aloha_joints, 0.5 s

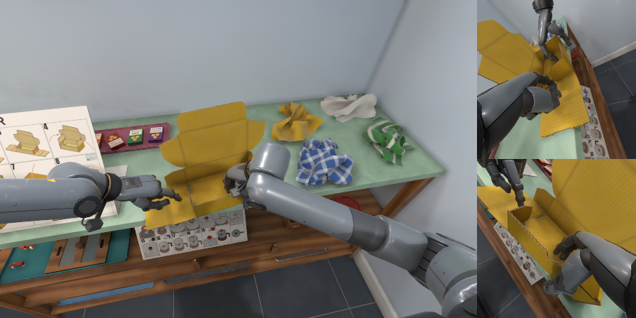R joints 21 42 -44 123 29 -76 40, 488 -83 844, -13 0 -99, 92 39 -12, 60, tips 17 9 124, 27 85 125, 6 84 124, -16 86 121. L joints 91 76 -120 122 96 -8 -20, 496 148 847, 8 -6 -99, -36 93 -9, 0, tips 35 -77 94, 29 -109 121, 6 -40 65, -13 -38 59. Torso joints 641. Base. Camera 126 -15 1396, 67 -13 -73, -19 -98 0
[1.595, 1.323, -2.091, 2.135, 1.681, -0.145, -0.342, 0.00, 0.035, -0.077, 0.094, 0.029, -0.109, 0.121, 0.006, -0.040, 0.065, -0.013, -0.038, 0.059, 0.362, 0.733, -0.770, 2.149, 0.503, -1.333, 0.693, 0.62, 0.017, 0.009, 0.124, 0.027, 0.085, 0.125, 0.006, 0.084, 0.124, -0.016, 0.086, 0.121, 0.641, 0.000, 0.000, 0.000]

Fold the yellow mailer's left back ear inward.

[1.242, 1.441, -1.798, 2.198, 0.785, -0.332, 0.475, 0.00, 0.035, -0.077, 0.094, 0.030, -0.110, 0.121, 0.006, -0.040, 0.065, -0.013, -0.038, 0.059, 0.367, 0.728, -0.773, 2.126, 0.528, -1.333, 0.683, 0.70, 0.017, 0.009, 0.124, 0.027, 0.084, 0.125, 0.006, 0.098, 0.126, -0.016, 0.086, 0.121, 0.640, 0.000, 0.000, 0.000]
